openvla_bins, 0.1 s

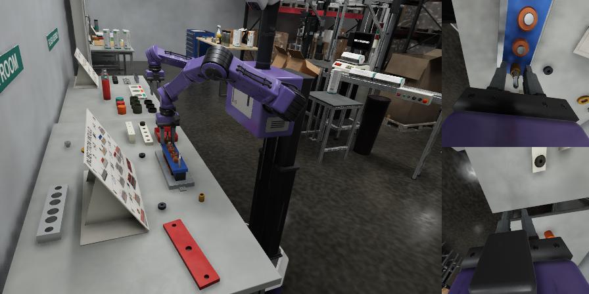R -369 -307 1608, -8 90 44, -93 10 -37, 27. L -238 -32 1273, -9 89 44, -92 9 -37, 36. Base. Camera 635, 8 -90 -44

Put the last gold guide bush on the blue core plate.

128 128 128 128 128 128 72 128 122 125 128 128 128 97 128 128 128
